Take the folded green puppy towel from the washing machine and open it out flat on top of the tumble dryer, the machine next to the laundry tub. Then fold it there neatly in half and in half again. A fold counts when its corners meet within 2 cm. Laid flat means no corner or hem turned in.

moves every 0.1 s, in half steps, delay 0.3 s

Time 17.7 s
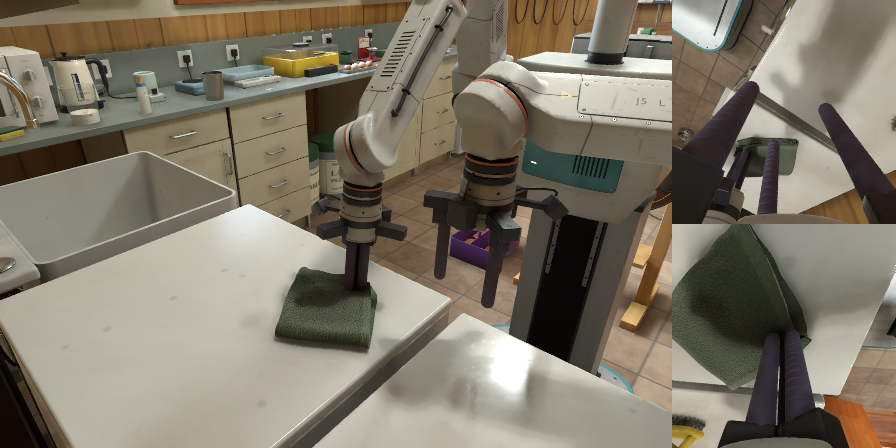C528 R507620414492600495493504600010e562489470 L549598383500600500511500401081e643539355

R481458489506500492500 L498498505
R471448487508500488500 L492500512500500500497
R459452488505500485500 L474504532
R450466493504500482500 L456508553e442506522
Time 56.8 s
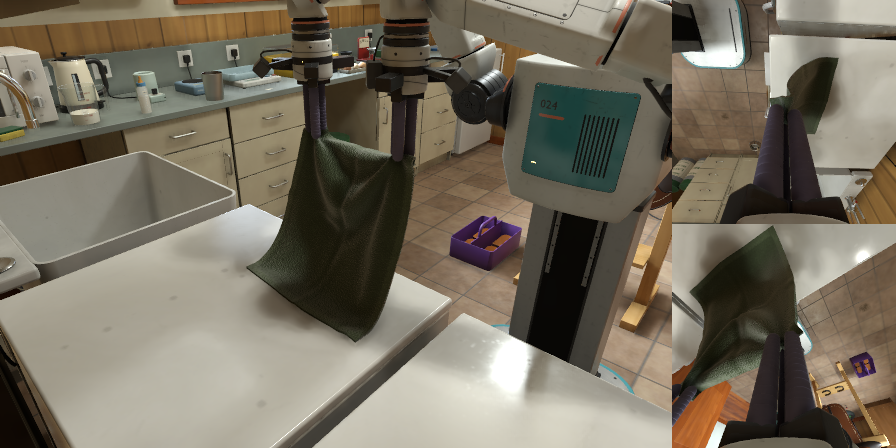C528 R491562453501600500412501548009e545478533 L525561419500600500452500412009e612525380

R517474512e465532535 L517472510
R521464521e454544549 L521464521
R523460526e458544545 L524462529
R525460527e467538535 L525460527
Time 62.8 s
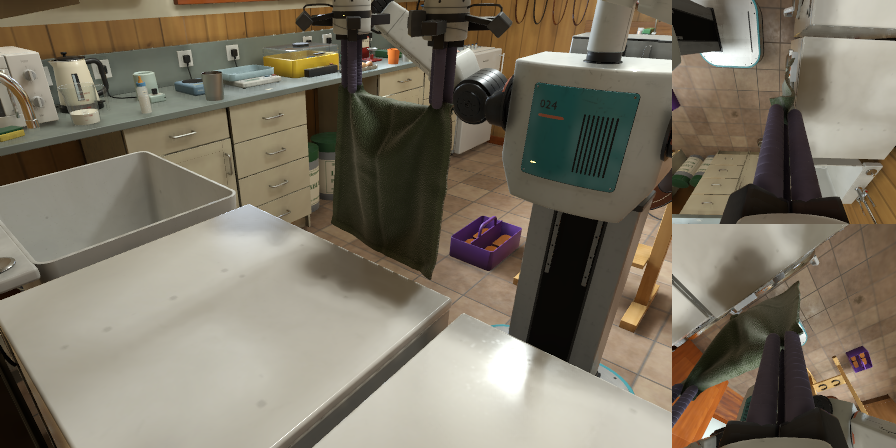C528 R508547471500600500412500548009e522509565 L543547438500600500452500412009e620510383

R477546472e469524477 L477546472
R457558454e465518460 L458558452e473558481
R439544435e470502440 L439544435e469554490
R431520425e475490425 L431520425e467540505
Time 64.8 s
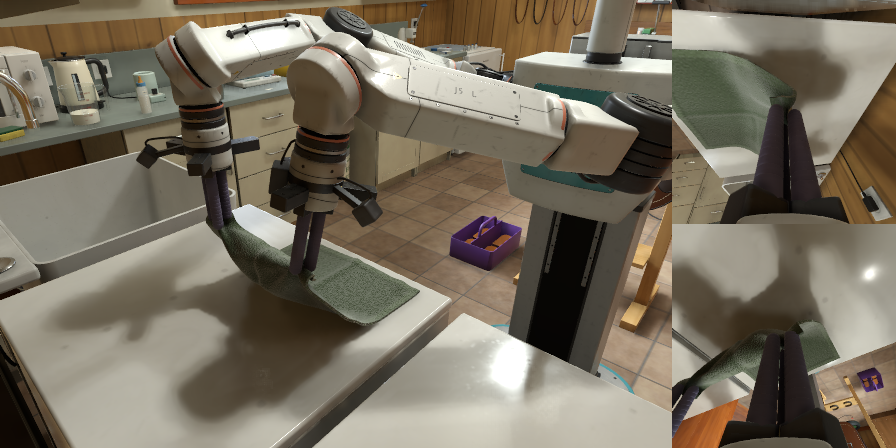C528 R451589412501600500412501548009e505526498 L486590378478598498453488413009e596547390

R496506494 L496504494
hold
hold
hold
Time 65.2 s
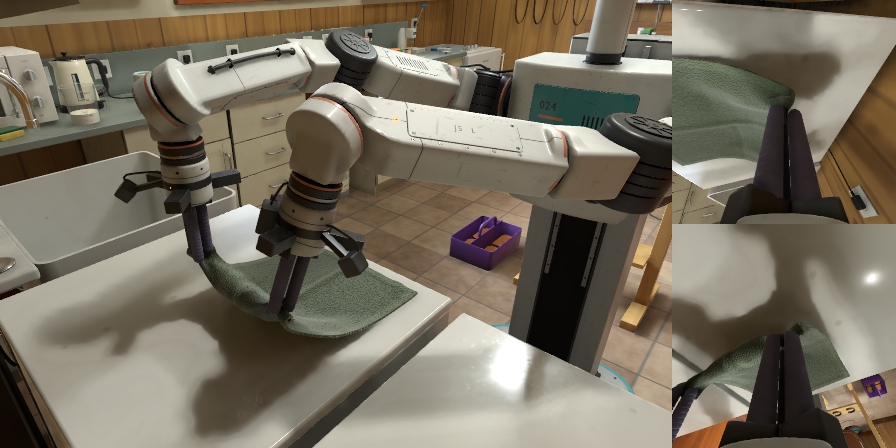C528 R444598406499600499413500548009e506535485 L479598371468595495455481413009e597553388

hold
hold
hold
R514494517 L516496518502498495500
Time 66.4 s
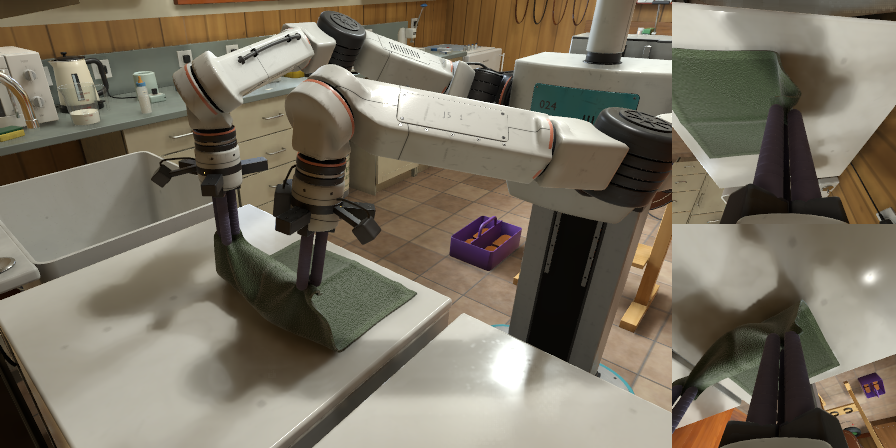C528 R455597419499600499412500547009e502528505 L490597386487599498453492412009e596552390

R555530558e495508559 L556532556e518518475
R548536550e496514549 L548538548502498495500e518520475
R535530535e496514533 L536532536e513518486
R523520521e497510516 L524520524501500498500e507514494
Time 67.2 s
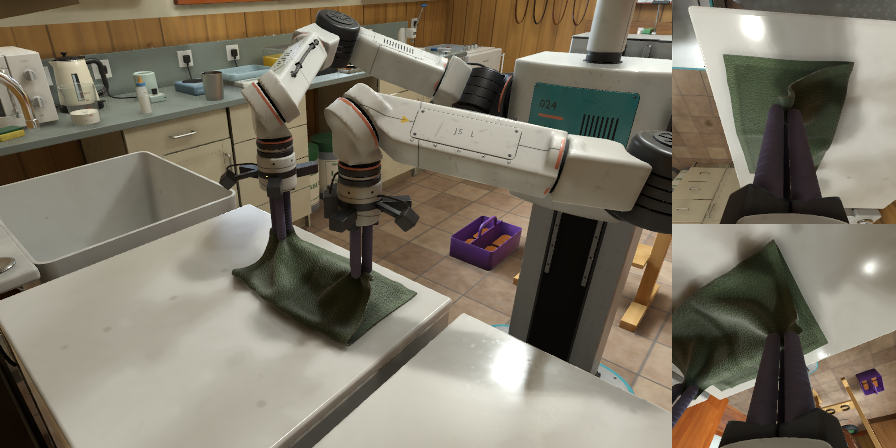C528 R473608440500600499412500547009e500528534 L509608407500600500453500412009e603557380

hold
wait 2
R501498498
hold
hold
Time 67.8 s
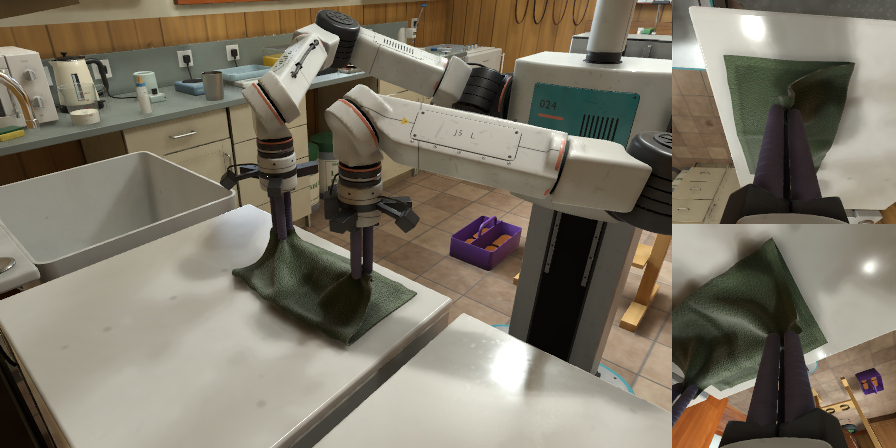C528 R473608440500600500412500547009e500528534 L509608407500600500453500412009e603557380

hold
R509506509 L510506507
R518516519 L519518515
R524528529 L529530524
R527536532 L533536528e511526485
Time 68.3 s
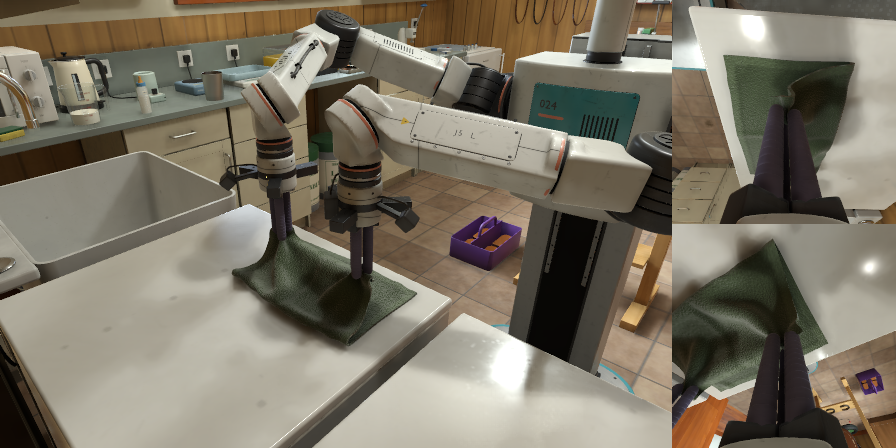C528 R473608440500600500412500547009e500528534 L509608407500600500453500412009e603557380

R521540521e498512510 L522540519e505532494
R508538506e494518495 L508538506e499530502
R501528498e492520490 L501528498
R501518498 L499518497
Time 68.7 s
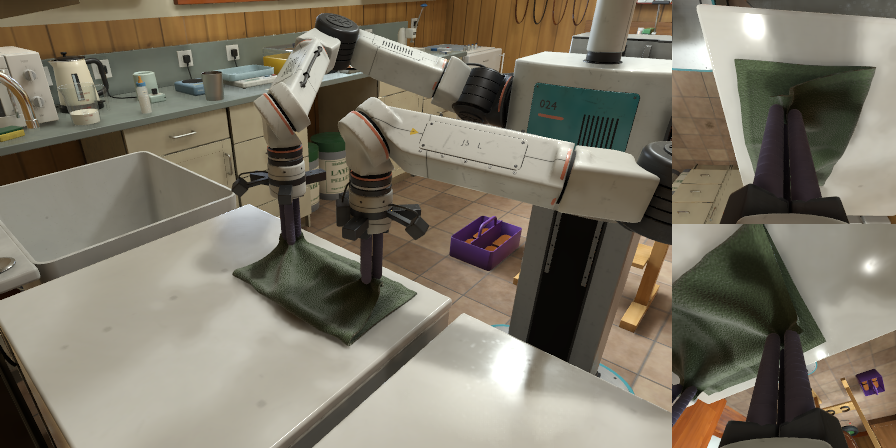C528 R478614446500600499412500547009e500530540 L514614412500600499453499412009e606560376

R501504498 L501506498
R503500499499500502511 L504500500500500500511
R503498503 L506498501
R502498510500500500528 L511500500500500500529
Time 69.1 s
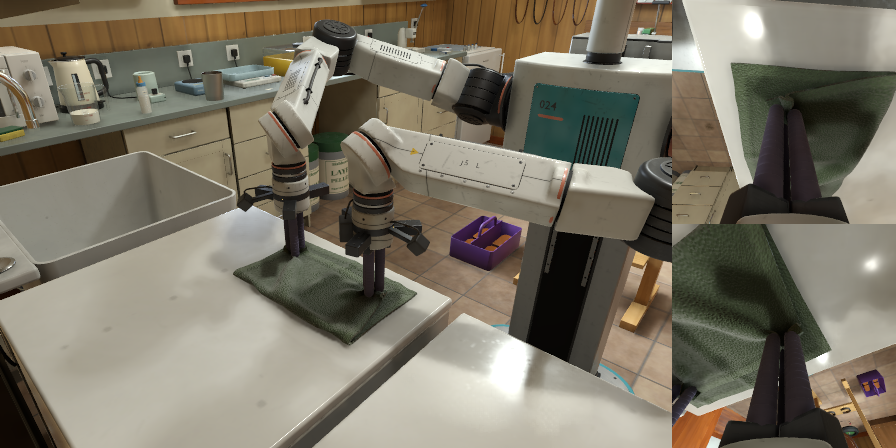C528 R478621446500600500412500547009e499533540 L514621412500600500453500412009e606564376

R503498517 L519500502
R504498520500500500514 L523498502500500500514
R505496524 L527496503
R504498526500500500510 L527498503500500500509
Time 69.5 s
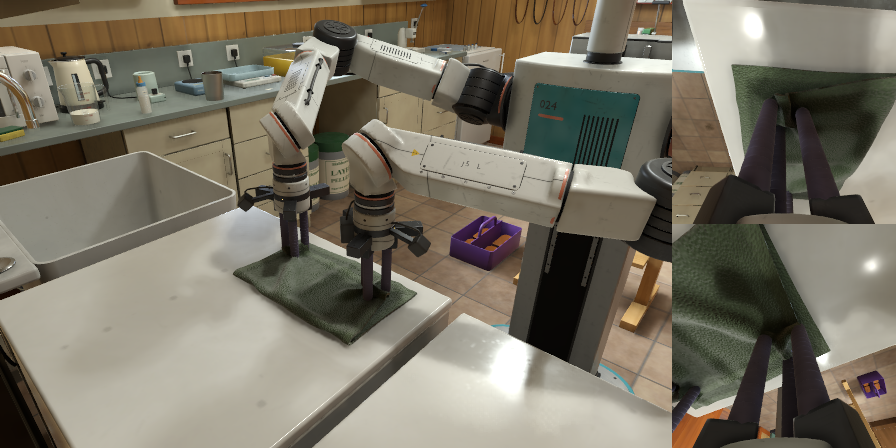C528 R478622447500600500412500547037e499533541 L515622412500600500453500412038e607565376

R503500523 L525498503e514510489
R502498521 L523498502e510512492
R503496517502500501500 L519500502e507506494
R507498514 L515498507e503500497
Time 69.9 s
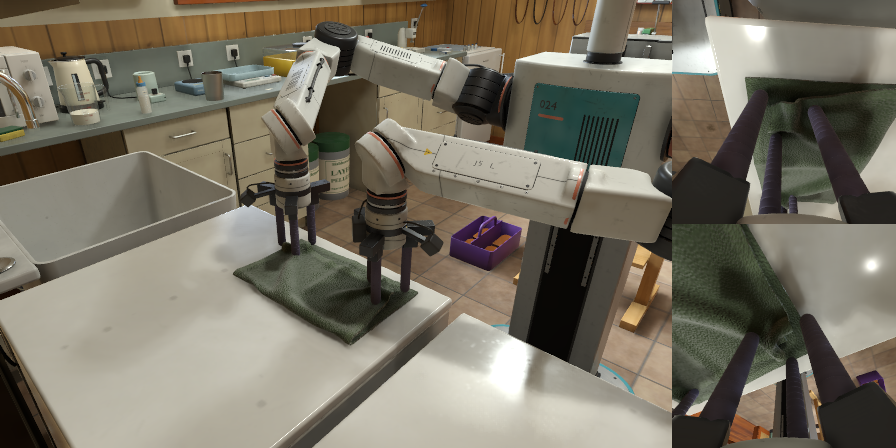C528 R478622452500600499412500547061e500535546 L520622413500600500453500412060e610564372

R507498508 Le501498498
R505490502500500500503 L504492502500500500503
R502456501 L503458499
R502420501500500500511e506478501 L503420499500500500512e497450503
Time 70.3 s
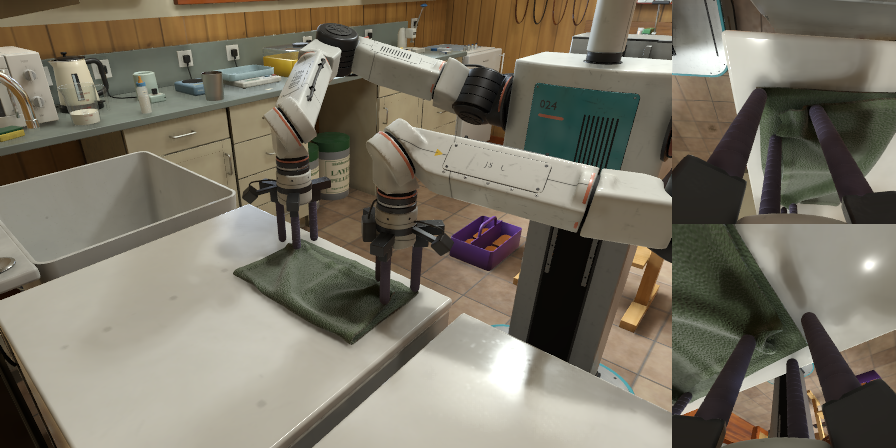C528 R479622456500600500412500547061e501536550 L524622413500600500453500412060e612565370

R504402500e509472500 L504402500e496444505
R504410500e509470495 L504410502e496448509
R503446499e506478492 L502444501
R502482501e500494491
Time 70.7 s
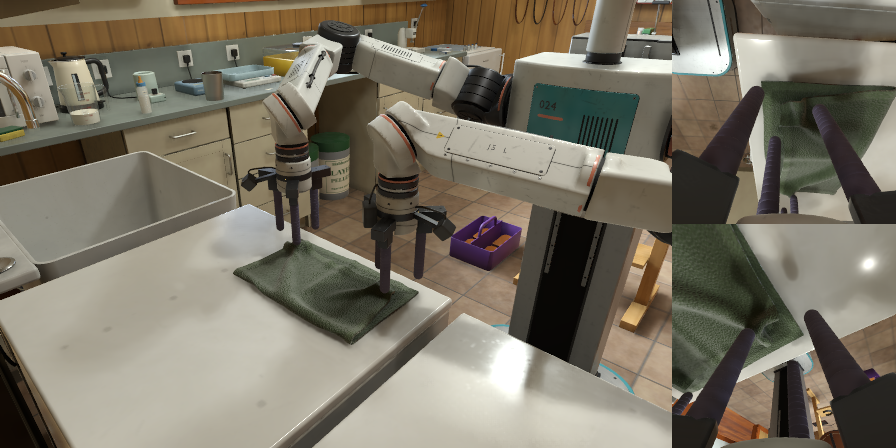C528 R479613456500600499412500547072e502533551 L524613413500600500453500412072e612558370

L503500499
hold
hold
R504496500
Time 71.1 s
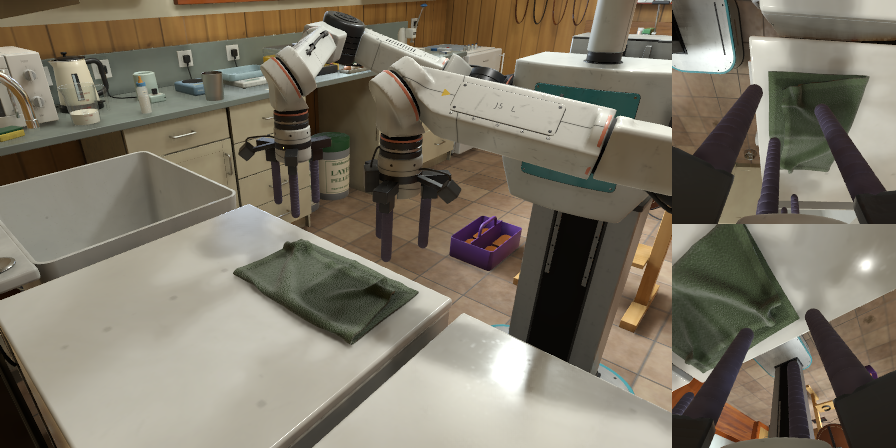C528 R479600456500600499412500547072e504529552 L524600414500600500453500412072e612550371

hold
R503496499
hold
R504498500
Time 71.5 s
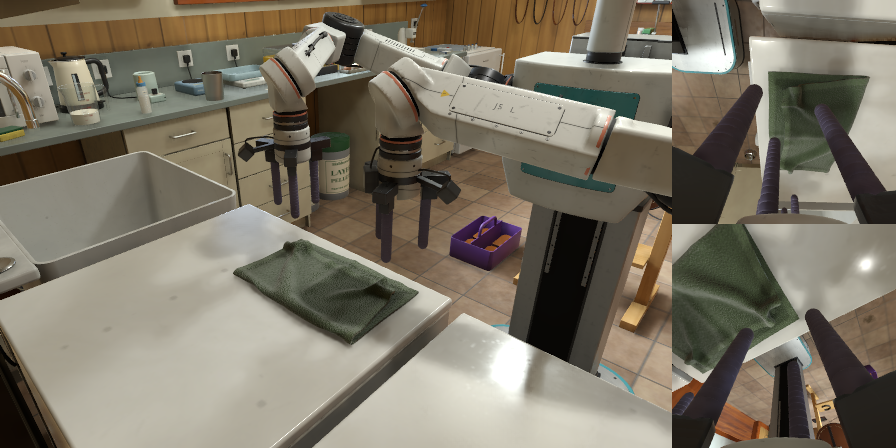C528 R479600456500600499412500547072e504529552 L525600414500600500453500412072e612550371

hold
hold
R502506490499502497494 L496508500505500504493
R502518477495504491474 L486520502510500507472
R498538455490504482500 L471540502517500510500
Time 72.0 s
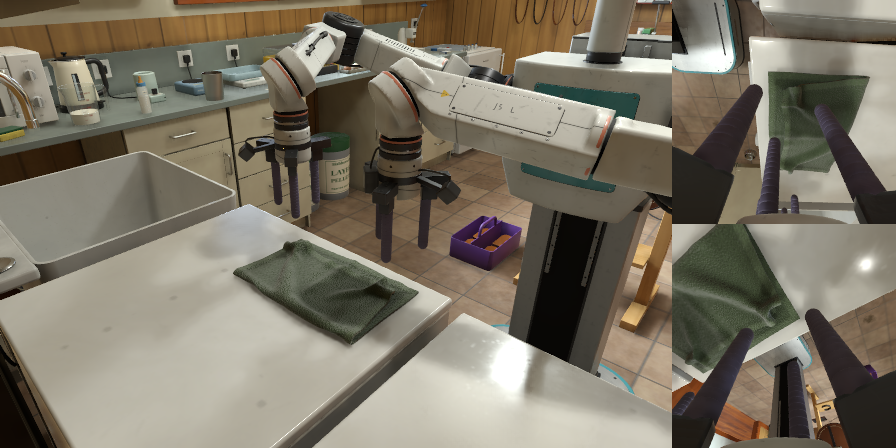C528 R479600456500600500412500547072e504529551 L525600414500600500453500412072e612550371

R497556444488506477496e489510471 L461556504522502514471e498582499
R499558458490506484500e483528466 L472558503515502511500e500576500
R502548481494502493500e486532483 L490548502506500505500e501550503
R503530497e493520492 L500530504
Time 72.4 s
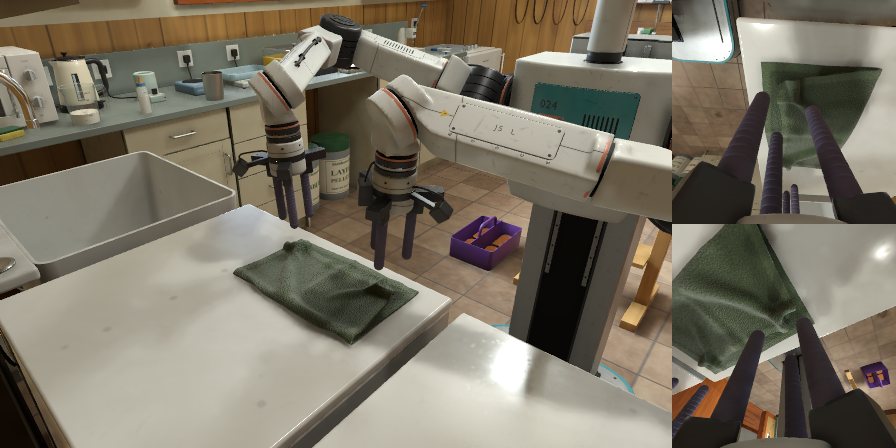C528 R479607449510599494414511549044e502530547 L519607414495599510453506412042e612557370

R504514502 L504516502
hold
hold
hold
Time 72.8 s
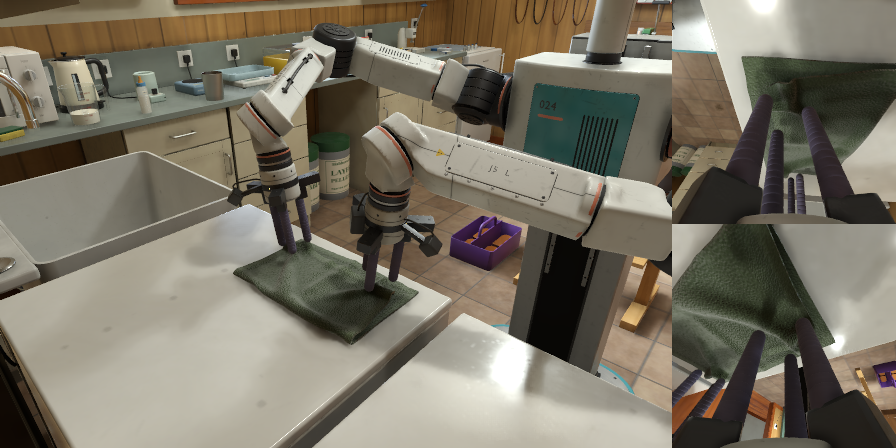C528 R478617445515598491415518550044e499535543 L516617415492599515452509413042e613569370

L502498501
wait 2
R502498501
hold
L502498501
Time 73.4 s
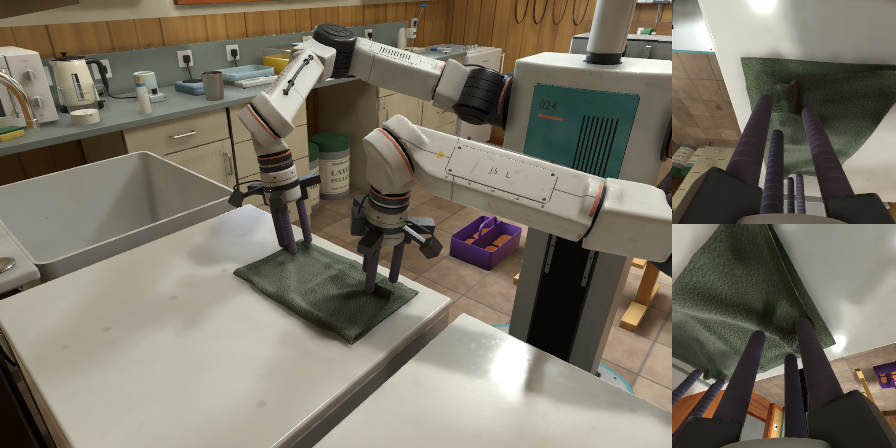C528 R478617445515598491415518550044e499535543 L516617415491599515452509413042e613569370

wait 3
R503506493 L496506498
R504514486 L492514499
R503518488 L494518499
R502516495 L498516499
R503508497 L502508501
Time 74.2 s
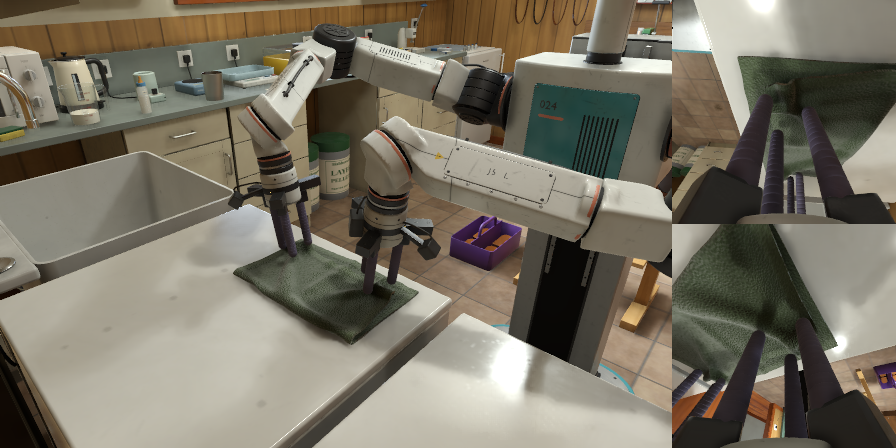C528 R478619444515598491415518550044e499535542 L515618415491599515452509413042e612570371

R503500499
hold
hold
hold
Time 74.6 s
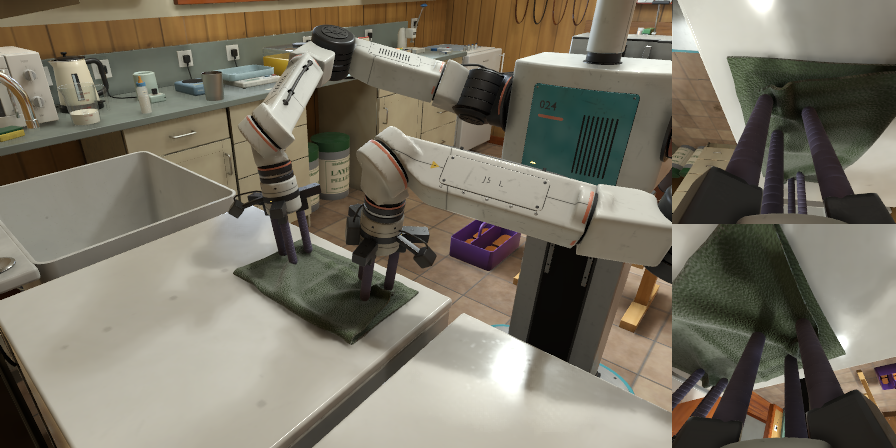C528 R478621442515598491415518550044e498536540 L514621415491599515452509413042e612571371

hold
R502500501500500500504 L502500501500500500503
R503502503500498500500 L504500500500504500500
R504500506500494500512 L508500501500506500507
R506500511500492500500 L513500501502508501500
R505500513500492500508 L514500502500508500506
R505500513502492501500 L514498502500508500500e502514501
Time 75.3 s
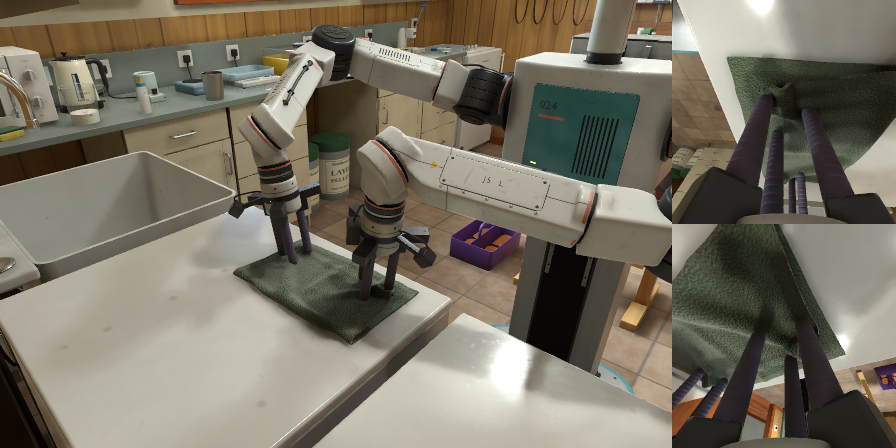C528 R478622443515598491415518550044e498536540 L515621415492599515451509413043e612571371

R504500515502492501508 L515498500500510500505e505512498
R506498516500494500500 L515500500500510500500
R506498516500494500508 L514500502500508500504
R506500516 L514498504500506500500
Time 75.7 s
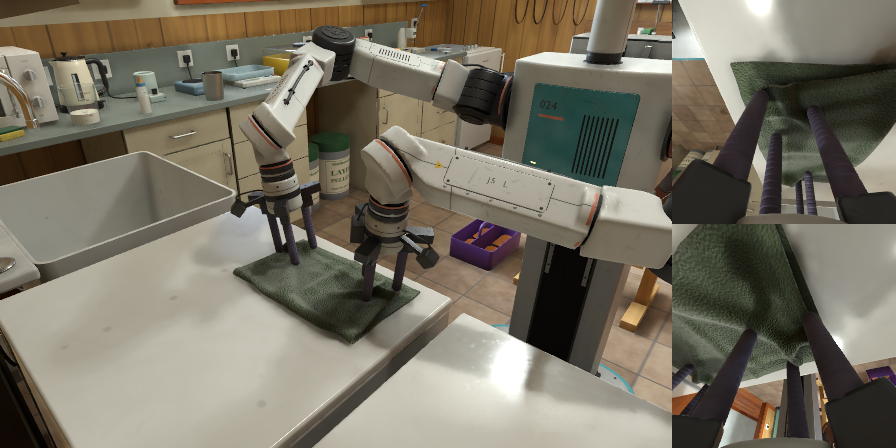C528 R479622445515598492412517544063e499536542 L517621415492599515446509416055e613572371

R505498513502496501505 L513498501500506500503
R504498511 L513498501
R502500510501498498500 L511500500501504498500
R504500506501498498500
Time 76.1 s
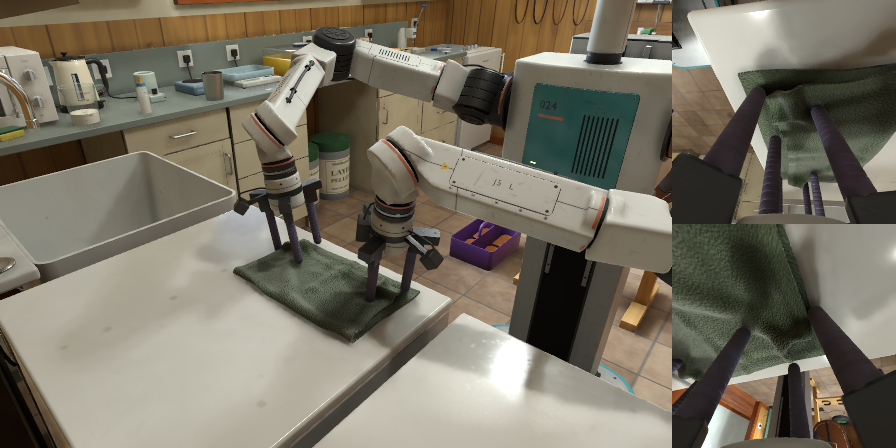C528 R480621448516598492410518540079e499537545 L519621415493599516440508420064e615573369

L504498502500500500500
hold
hold
R502468501e501496498 L503468499e497488503
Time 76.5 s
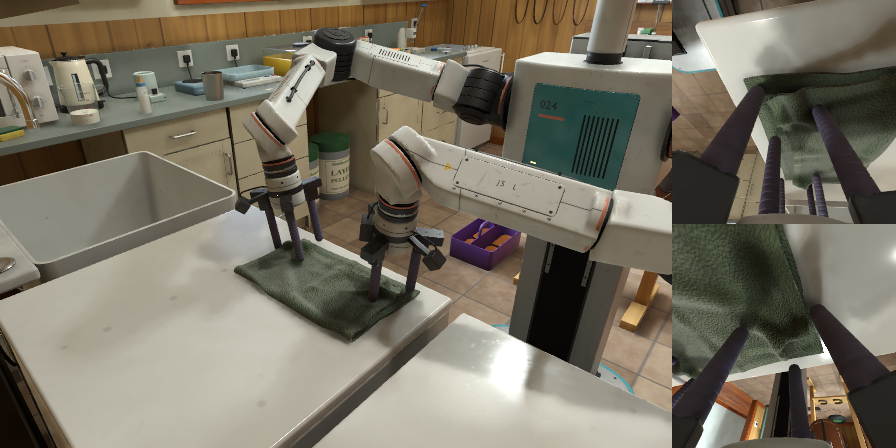C528 R480621450516598493409518538084e499538546 L521621416494599516438509422067e615573369

R498440499502498501494 L501440494500502500496e489472504
R481446489502484505500 L491448476496514498500
R464472477503472508488 L482472457493526497495
R454490471504466511500 L474488446490532498500
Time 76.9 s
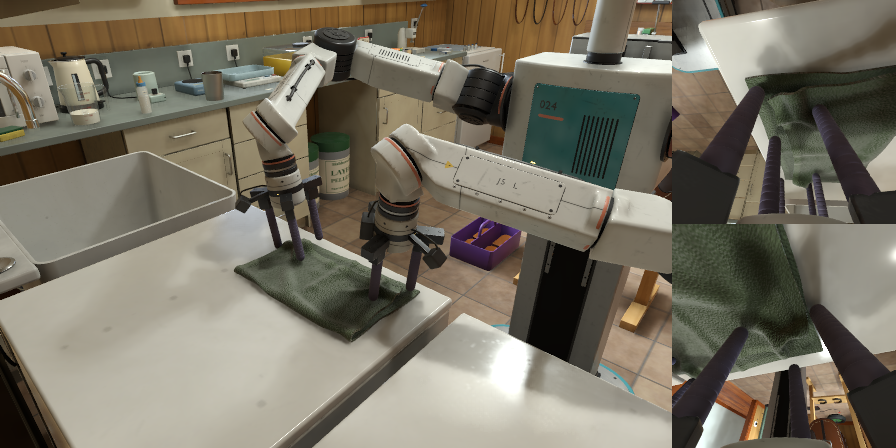C528 R480619450516598493409518538084e500538547 L521619416494598516438509422067e615572369

R451496472503464512494 L473496444488534497500e470498528
R452498474503464512500 L476498447488534497500e469502530
R452496474501464512494 L477498448488532497495e468502532
R452496474501464512500 L476498445487532499500
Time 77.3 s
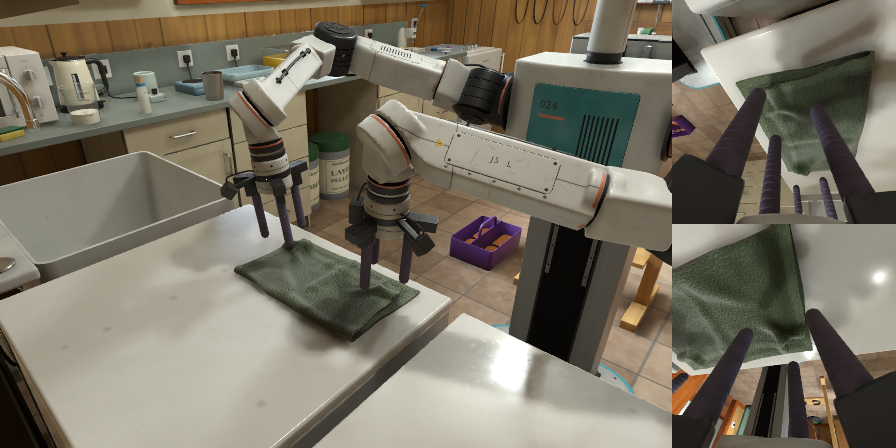C528 R473612446512599497403512521072e499534539 L517611407498599512426506433062e611566371

R452498474503466512495 L475500445487532499500
R456510476503468512500e495518454 L477508448489532500500
R462520476502472510500e494526460 L480518456489528500500
R478530486501482507500 L490532474494516499500
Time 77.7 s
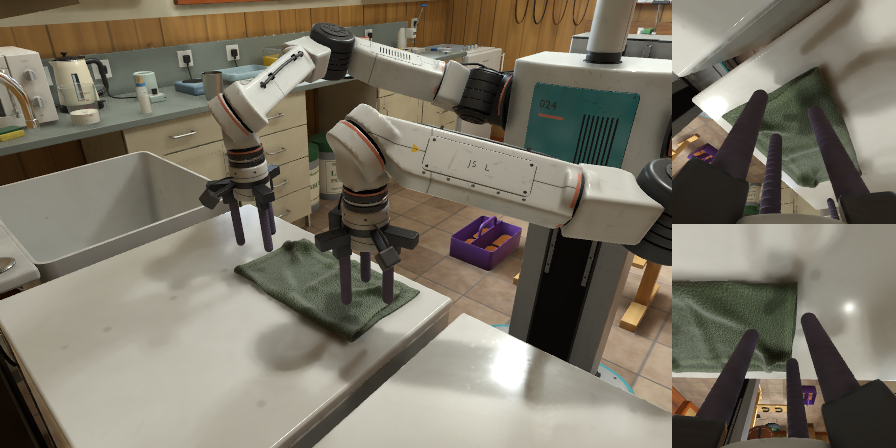C528 R461611440504600501400504492060e498534529 L510611395503600504411504454057e605565378

R495536496 L499538493497504501497
R504534502 L503536499e499530506
R504526502 L504526502
R502514501 L504516502
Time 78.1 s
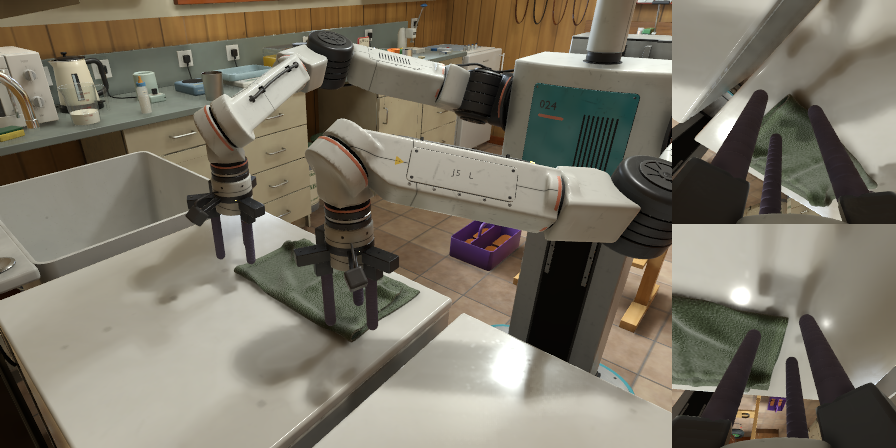C528 R452616435497600504404498472055e496538521 L506616386504600497404503472057e601567383

R504504502500500500488 L503502499500500500489
R508502501 L505500504
R512502503500500500476 L505500509500500500490
R513500506 L507500514499500502490
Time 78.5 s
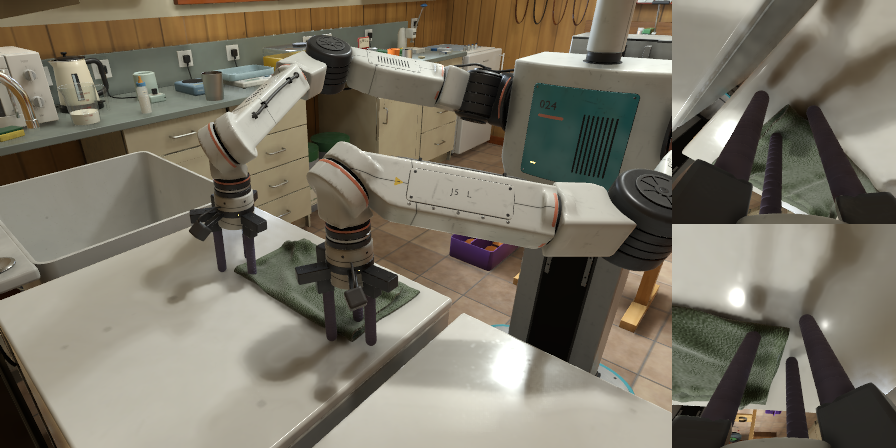C528 R452622435496600504404498472055e496540521 L506622386504600497404503472054e601571383

R515502507499500502490 L507500514497500501490
R517502506499500502490 L507500514500500500490
R515500507500502500495 L505500513500500500490
R511502505 L505502509
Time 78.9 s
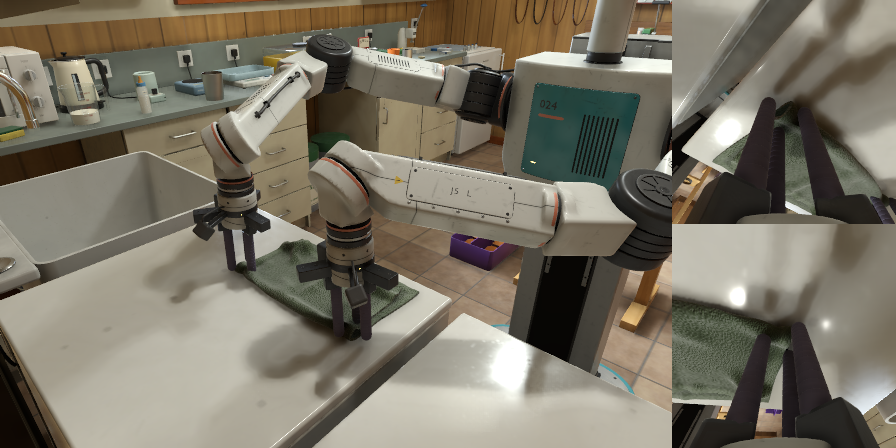C528 R454622435497600503404498472031e496540522 L506622388504600497404502472033e602571382

R505502502
hold
R504502502500500500492 L504500502500500500493
R504500502500500500492 L504500502500500500493
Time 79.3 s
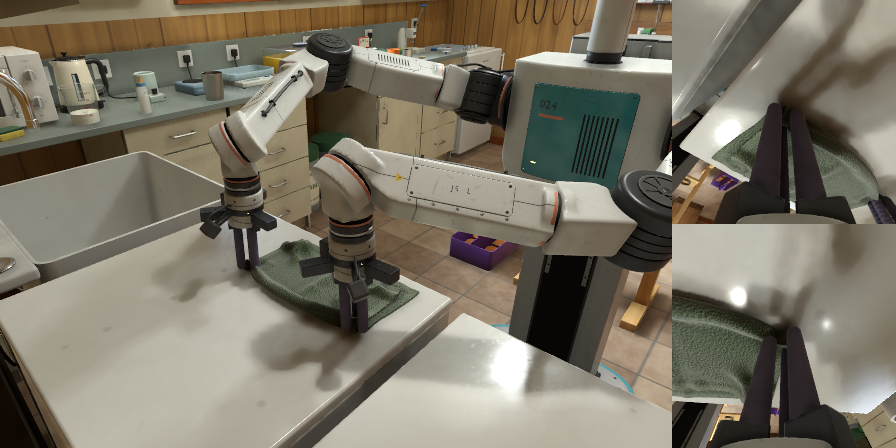C528 R457622436497600503404497473016e496539524 L507622390503600496404502472014e602571382

R502500501502500501495 L503500499500500500495
R502502501502500501495 L503500499500500500495
R504502502500500500495 L504500500500500500495
hold
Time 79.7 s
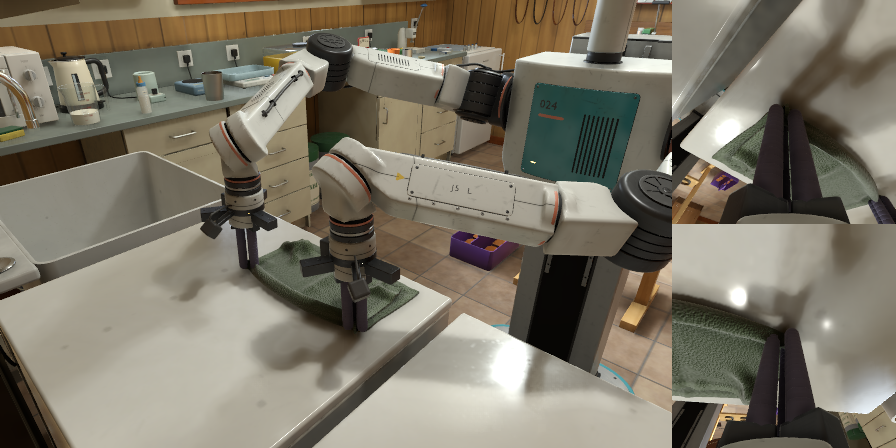C528 R457622436497600503404498472010e496539524 L507622390503600496404502472009e602571382

hold
hold
hold
hold
